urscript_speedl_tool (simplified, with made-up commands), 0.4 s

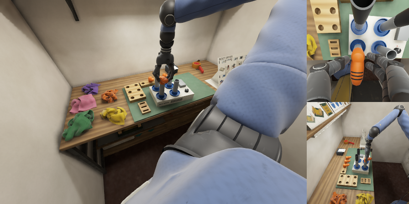R 70 384 627, -1 100 1, 95 0 32, 46, tips 0 -35 176, 15 34 178, -15 33 178. Base. Head -46 44. Camera 629, 0 70 72, 100 0 0

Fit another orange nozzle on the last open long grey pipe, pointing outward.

speedl(in_tool([0.002, 0.001, -0.036, 0.00, 0.00, 0.00]), a=5)
rq_move(166)
set_thumb([0.000, 0.000, 0.000])
set_index([0.000, 0.000, 0.000])
set_middle([0.000, 0.000, 0.000])
set_base([0.000, 0.000, 0.000])
set_head([0.00, 0.00])
